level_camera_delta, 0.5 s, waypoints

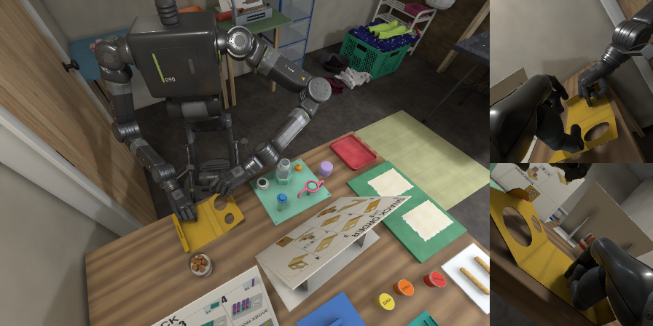R -228 820 322, 31 81 -51, 51 -59 -63, 0, tips 21 44 80, 17 49 125, 6 43 75, -10 40 67, -22 38 60. L -117 727 390, -43 87 -26, 73 50 46, 31, tips 15 -16 108, 16 -79 109, 6 -44 74, -10 -40 66, -21 -39 60. Base. Camera 830, -3 81 58, 100 4 0

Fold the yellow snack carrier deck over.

R500511502502500502500t500500500i501492497m500500501r500500500l500500500 L569495446499493499501t501501500i500500500m500500500r500500500l499500499 B500500500
